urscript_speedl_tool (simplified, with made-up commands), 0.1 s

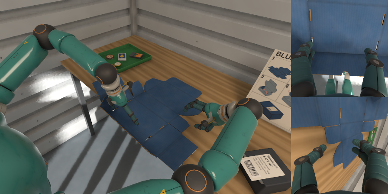R 197 546 507, -49 70 52, -48 -72 50, 66, tips 0 -43 146, 12 40 147, -12 41 147. L -89 564 549, 17 97 17, 69 1 -72, 126, tips 0 75 146, 12 -74 147, -12 -74 146. Base. Camera 1424, 0 65 76, 100 0 0

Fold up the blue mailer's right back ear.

right: speedl(in_tool([0.000, 0.000, 0.000, 0.00, 0.00, 0.00]), a=5)
right: rq_move(120)
right: set_thumb([0.000, 0.000, 0.000])
right: set_index([0.000, 0.000, 0.000])
right: set_middle([0.000, 0.000, 0.000])
left: speedl(in_tool([-0.006, 0.001, 0.008, 0.00, 0.00, 0.00]), a=5)
left: rq_move(1)
left: set_thumb([0.000, 0.000, 0.000])
left: set_index([0.000, 0.000, 0.000])
left: set_middle([0.000, 0.000, 0.000])
set_base([0.000, 0.000, 0.00])
